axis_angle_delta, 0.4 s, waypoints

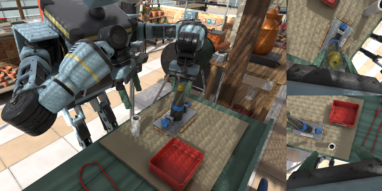R 430 -119 212, 30 14 -94, 43 -90 1, 110. L 495 103 165, 0 0 -100, -97 -24 0, 54. Base. Camera 806 -527 566, -53 65 -53, 76 65 4

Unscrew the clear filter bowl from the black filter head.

right position: 0.0 -0.1 0.0
left position: 0.0 -0.3 0.3; rotation: 0.00 0.00 1.00 51.7; gripper: 4.4
base: 0.0 0.0 0.0
